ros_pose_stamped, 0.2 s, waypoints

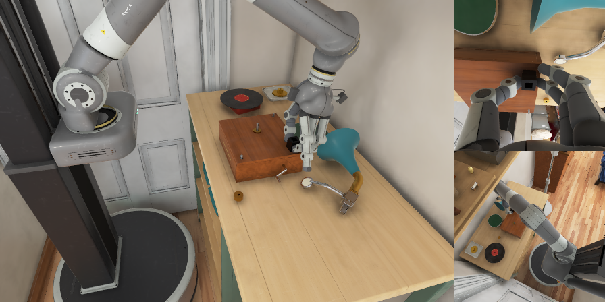R 597 -181 100, -21 -1 -98, 4 -100 0, 25, tips 0 -26 176, 30 25 179, 0 22 178, -30 124 157. Base. Camera 282 -742 550, 17 77 -62, 98 -21 1
pose: {position: {x: 0.5974, y: -0.1809, z: 0.1002}, orientation: {x: 0.994, y: 0.018, z: -0.104, w: 0.002}}
gripper: {position: 0.0248}
thumb: {thumb_x: 0.0000, thumb_y: -0.0261, thumb_z: 0.1761}
index: {index_x: 0.0303, index_y: 0.0253, index_z: 0.1790}
middle: {middle_x: 0.0000, middle_y: 0.0220, middle_z: 0.1783}
ring: {ring_x: -0.0303, ring_y: 0.1244, ring_z: 0.1570}
base: {forward: 0.0000, left: 0.0000, turn_left: 0.000}

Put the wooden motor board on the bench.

pose: {position: {x: 0.5972, y: -0.1794, z: 0.0987}, orientation: {x: 0.994, y: 0.019, z: -0.106, w: 0.000}}
gripper: {position: 0.0085}
thumb: {thumb_x: 0.0000, thumb_y: -0.0082, thumb_z: 0.1680}
index: {index_x: 0.0303, index_y: 0.0099, index_z: 0.1724}
middle: {middle_x: 0.0000, middle_y: 0.0092, middle_z: 0.1727}
ring: {ring_x: -0.0303, ring_y: 0.1184, ring_z: 0.1620}
base: {forward: 0.0001, left: 0.0000, turn_left: 0.000}
